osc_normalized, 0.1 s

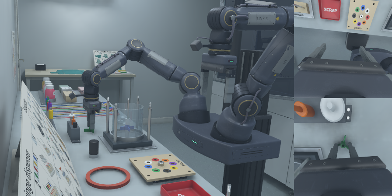R 557 -242 29, 0 0 -100, 8 -100 0, 34. L 307 342 282, 0 0 -100, 1 -100 0, 110. Base. Camera 838 1057 432, -39 -90 -19, -92 39 5

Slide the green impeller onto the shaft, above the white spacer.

[-0.003, 0.001, 0.001, -0.001, 0.004, 0.000, 1.00, 0.000, 0.000, 0.000, 0.000, 0.000, 0.000, -1.00, 0.000, 0.000, 0.000]
